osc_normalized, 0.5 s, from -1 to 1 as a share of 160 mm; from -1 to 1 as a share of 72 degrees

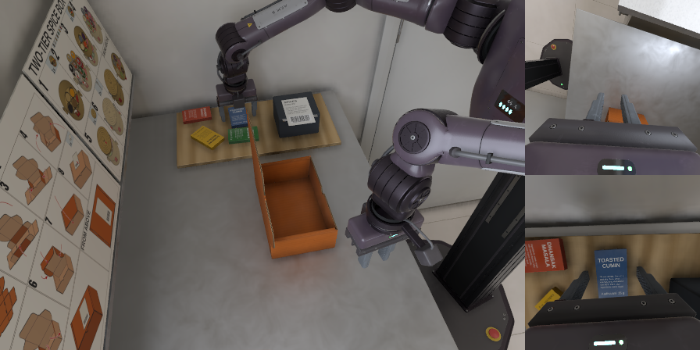R 488 -600 888, -4 -17 -99, -98 21 0, 87. L 478 50 1032, 0 0 -100, 100 -9 0, 30. Base. Camera 774 286 1653, -24 -61 -75, -91 42 -5

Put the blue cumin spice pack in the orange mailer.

[0.000, 0.000, 0.000, 0.000, 0.000, 0.000, 0.13, 0.000, 0.000, 0.000, 0.000, 0.000, 0.000, 0.45, 0.000, 0.000, 0.000]
